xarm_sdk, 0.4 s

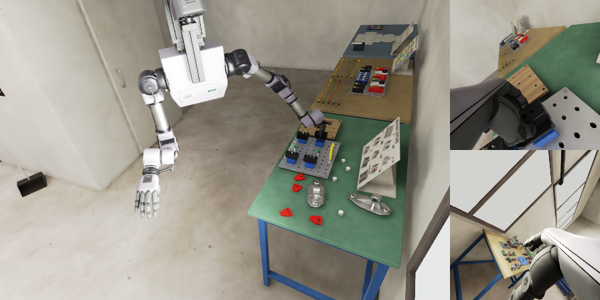R 535 -313 405, 51 -19 -84, 85 -7 53, 96, tips 15 -12 123, 26 105 124, 5 106 125, -16 106 122, -40 102 103. L -25 765 96, 0 2 -100, 71 -70 -1, 26, tips 16 -26 124, 22 -66 125, 5 -66 125, -12 -43 56, -28 -40 51. Base. Camera 1275 -125 1152, -79 13 -60, 26 96 -13
right.set_servo_cartesian([534.6, -312.7, 405.0, 147.8, 7.2, 80.8])
right.set_gripper_position(850)
right.move_thumb(15.0, -12.1, 123.1)
right.move_index(25.9, 105.4, 124.4)
right.move_middle(5.0, 106.3, 125.3)
right.move_ring(-16.1, 106.2, 121.7)
right.move_little(-39.7, 102.0, 103.2)
left.set_servo_cartesian([-24.9, 764.5, 95.5, -179.3, -0.7, 45.4])
left.set_gripper_position(228)
left.move_thumb(15.8, -25.7, 124.2)
left.move_index(22.2, -66.5, 125.5)
left.move_middle(5.0, -66.5, 124.9)
left.move_ring(-11.7, -42.6, 56.1)
left.move_little(-27.7, -40.1, 50.8)
base.move(0.0, 0.0, 0.0)

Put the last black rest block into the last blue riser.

right.set_servo_cartesian([534.8, -313.1, 405.2, 147.8, 7.2, 80.8])
left.set_servo_cartesian([-24.8, 763.4, 64.2, -179.3, -0.7, 45.5])
left.set_gripper_position(98)
left.move_thumb(18.9, -60.8, 109.2)
left.move_index(20.2, -46.6, 118.5)
left.move_middle(5.0, -49.9, 117.9)
left.move_ring(-11.5, -41.9, 55.7)
left.move_little(-27.5, -40.1, 50.7)
